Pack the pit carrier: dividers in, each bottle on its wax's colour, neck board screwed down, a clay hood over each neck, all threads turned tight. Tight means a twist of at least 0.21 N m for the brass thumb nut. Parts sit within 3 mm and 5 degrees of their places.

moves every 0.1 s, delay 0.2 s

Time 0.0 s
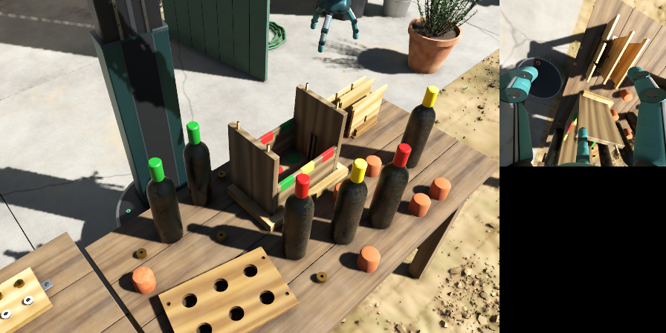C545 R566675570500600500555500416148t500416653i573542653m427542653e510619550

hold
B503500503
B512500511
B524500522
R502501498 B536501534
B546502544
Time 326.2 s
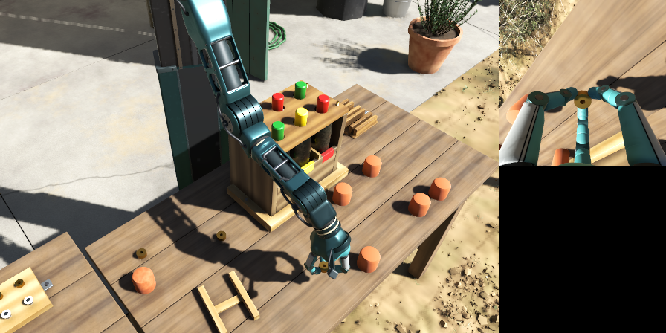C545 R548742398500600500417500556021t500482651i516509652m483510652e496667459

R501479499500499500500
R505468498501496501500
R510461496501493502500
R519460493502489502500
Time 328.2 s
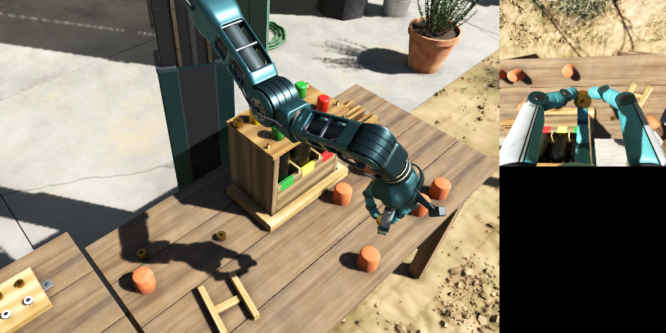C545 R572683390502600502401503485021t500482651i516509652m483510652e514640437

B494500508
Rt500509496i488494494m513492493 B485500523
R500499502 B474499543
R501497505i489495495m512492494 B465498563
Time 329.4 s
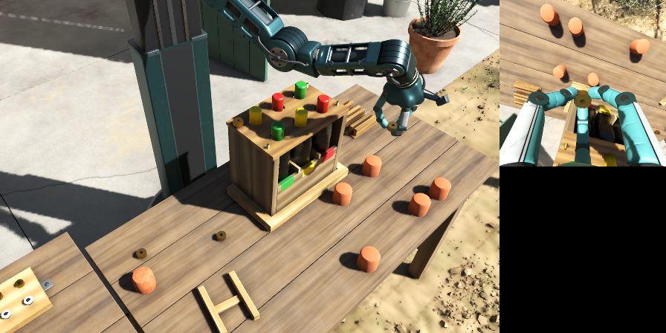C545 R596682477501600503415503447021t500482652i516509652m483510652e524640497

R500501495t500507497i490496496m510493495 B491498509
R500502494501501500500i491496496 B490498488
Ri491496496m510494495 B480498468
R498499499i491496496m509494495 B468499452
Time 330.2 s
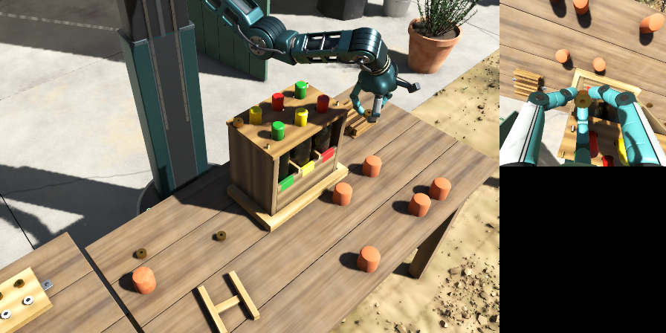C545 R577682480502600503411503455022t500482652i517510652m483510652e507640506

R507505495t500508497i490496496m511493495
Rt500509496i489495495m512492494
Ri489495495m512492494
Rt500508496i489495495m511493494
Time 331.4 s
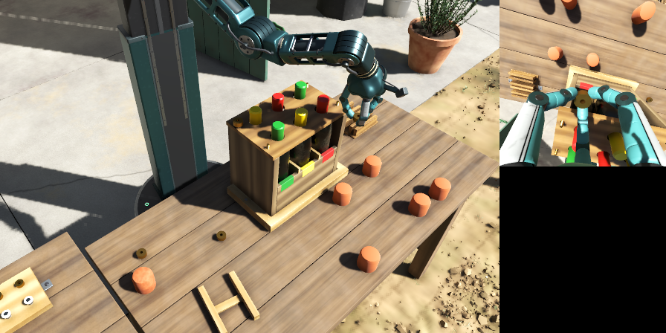C545 R574683477502600503409503458021t500482652i516509652m483510652e505640506

R493489518499491500500i488495494
R490486526499488501500i488495494
R487485532499485502500i488495494
R486485534500484502500i488495494
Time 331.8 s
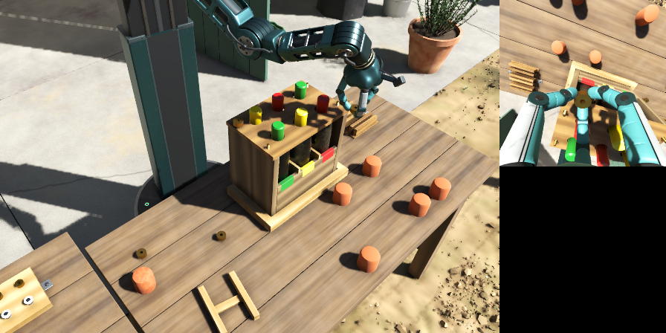C545 R571678485501600502415502447021t500482652i516509652m483510651e504643509

R486491529500486501500i488495494
R487496522500488500500i488495494
R491503513500492500500i488495494
R495507507500495500500i488495494
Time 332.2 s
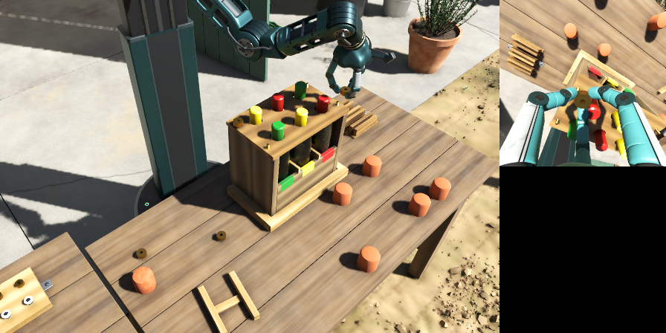C545 R566674497500600501428501430021t500482652i516509652m483510651e503648514

R498506503500498501500i488495495
Ri488495495
R500500500i488495494m513492493
Ri488495494
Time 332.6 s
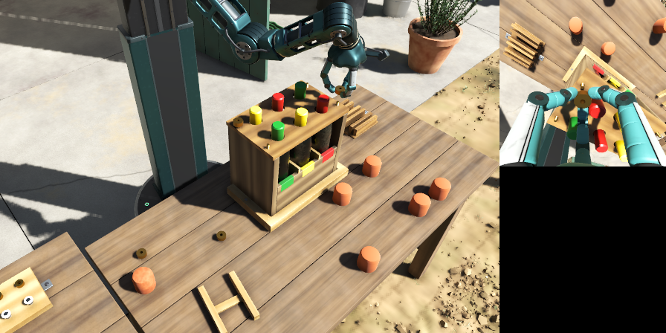C545 R564676499499600501431500427021t500482652i516509652m483510651e502649515

Ri488495494
R500505500i488496495m512492494
R500510500500500499500i488496495m512492494
R500513500i488496494m513492493
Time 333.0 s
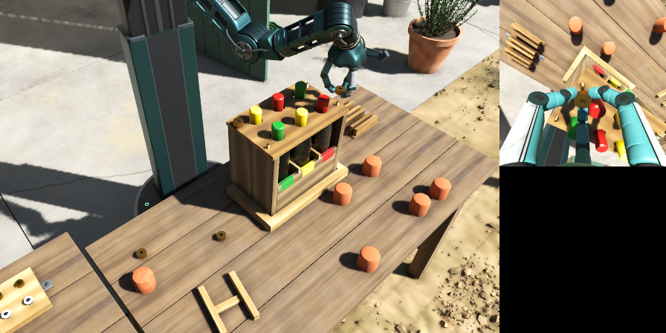C545 R564677499499600501431500427021t500482652i516509652m483510651e502650515

R500513500499500499500i488496494
R500511500i488496494
R499508500i488496495m513492494
R500505500i488496495
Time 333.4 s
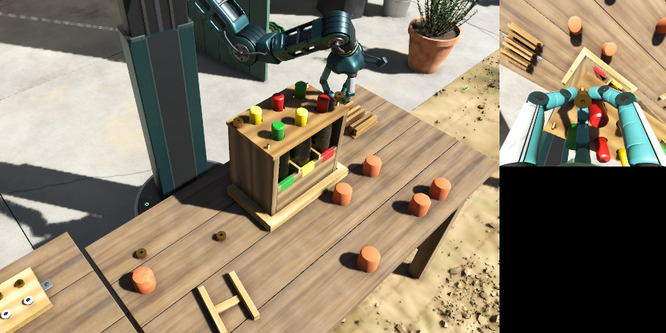C545 R564682499500600500431500427021t500482652i516509652m483510651e500652516

R500502499i488496494m513492493
R501500500i488496494m513492493
R501500500t500507497i490497496m511493494
R500500501t500506498i493498498m509494496
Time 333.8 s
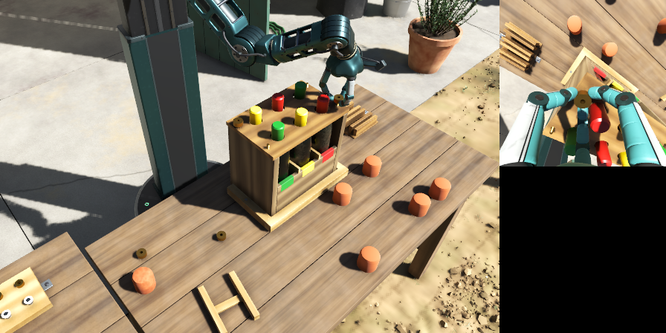C545 R564683499500600500431500427021t500482652i516509652m483510652e500653516

Ri493498497m509494495
R499501501i492498497m509494495
R499500500i492498497
R499500499t500505497i493498497m508494496
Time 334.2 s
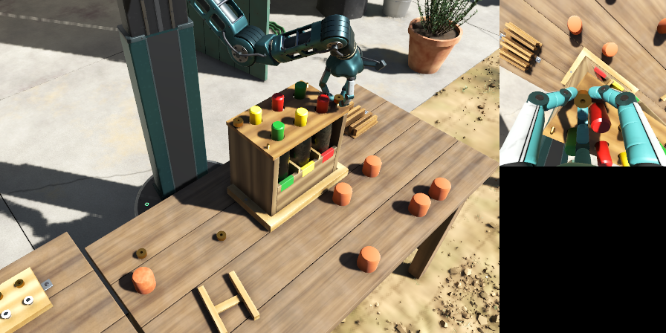C545 R564684499501600500431500427022t500481652i517510652m483510652e500653517

R499500498i493498497
R500501499i493499497
R501502500t500506498i492498497m509494496
R501503500t500508497i490497496m510493495
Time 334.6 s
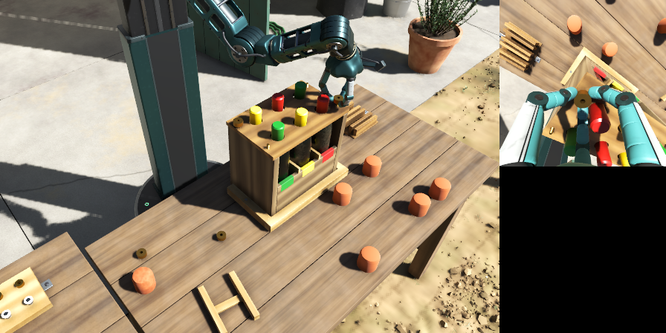C545 R564684499501600500431501427022t500481651i517510652m483510651e500653517

R500504500i489496496m511493495
Ri490497496m510493495
Ri490497496m511493495
Rt500507497i492498496m510493495
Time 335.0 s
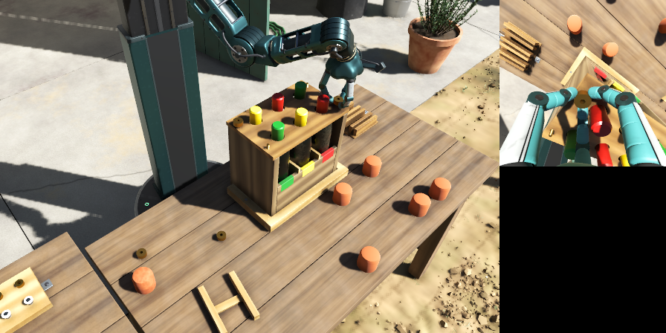C545 R564685499501600500431501427021t500482652i516509652m482510652e499653517

Rt500506497i492498496m510493495
R500501500500502500500t500505498i494498497m508495496
R499500500500518500500t500502500i497499500m503498499
R499499501500537501500t500501500i499500500m501500500
R499499501500549501500t500501500
R499499501500552500500m501500500
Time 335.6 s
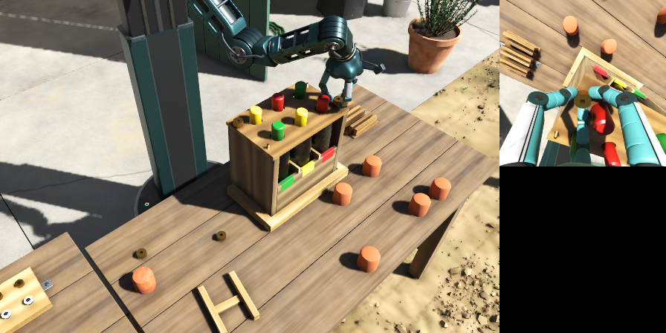C545 R564685499500600500415500448023t500481652i517510652m482510652e498656519

R499499501500540499500t500500499i500500499m500500499
R500499501500522499500t500497499i502501499m497501499
R500500501499492500500
R500500500499464500500
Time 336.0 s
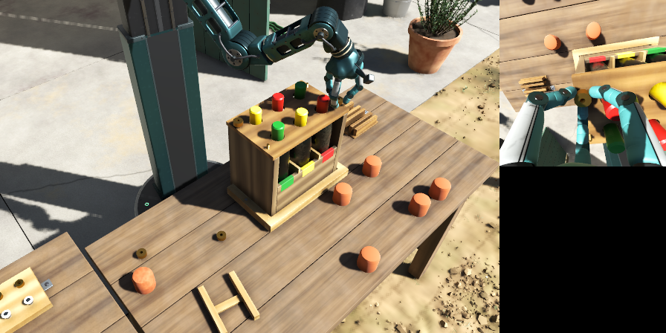C545 R564685499500600500400500501026t500479652i519511652m481511652e495660524

R500500499500448500500m500500501
R500500499500447500500t500500501i500500501m500500501
R500500500500460500500t500502501i498499501m502499501
R501499501500478500500t500499500i500500501m501500500
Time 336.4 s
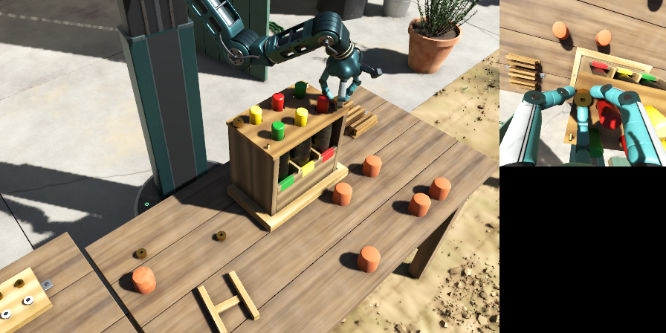C545 R564685499500600499418500442029t500477652i520511652m480512652e498656519

R500499500500509500500t500504499i494497498m506497498
R499500500501537500500t500501500i499499500m500500501
R499501500501552500500t500505499i494497498m505497498
R500500501500553500500t500505498i494497497m505497497
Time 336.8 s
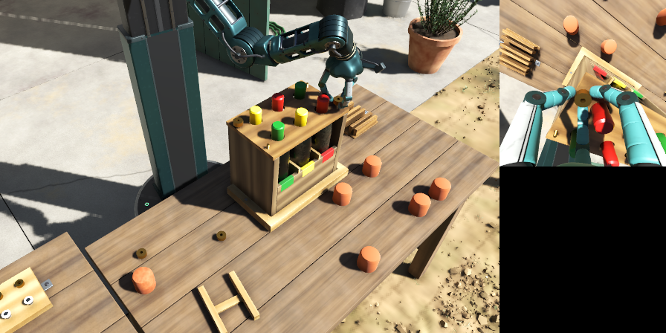C545 R564685499500600500415500447025t500479652i518510652m482511652e497656519

R500500500500540500500t500502499i497499499m502499499
R500499501500522499500t500499500i501500500m498501501
R499499501499491500500t500498500i501501500m497501501
R499500500499463500500t500498500i501501500
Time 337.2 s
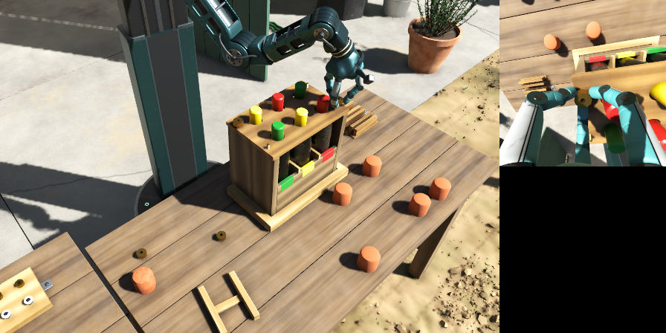C545 R564685499500600501400500502024t500479652i518510652m482510652e495660524

R500500499500448500500m499501500
R501500499500447500500t500501500i499499500m501499500
R501499500500460500500t500503499i496498498m504498498
R500500500500478500500t500507498i491495496m509495496
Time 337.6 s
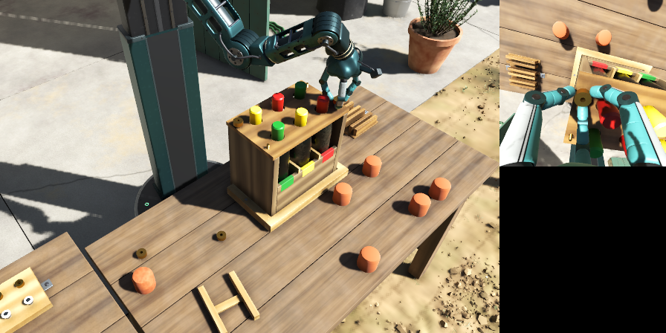C545 R564685499500600500419500442028t500478652i519511652m481511652e498656519

R500500500500509500500t500508497i488493494m511494495
R499500500500537500500t500505498i492495496m508495497
R499499501500552500500
R499499501501553500500i493496497m506496497
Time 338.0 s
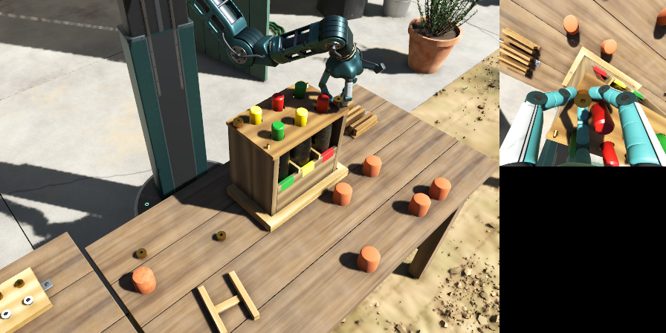C545 R564685499500600499415500447022t500480651i517510651m483510651e498656519

R500500501500541499500t500502499i497498499m502499499
R500499501500523499500t500500499i501500500m499500500
R499499501500492500500t500499500m499501500
R500500501499463501500t500499500i501501500m499501500
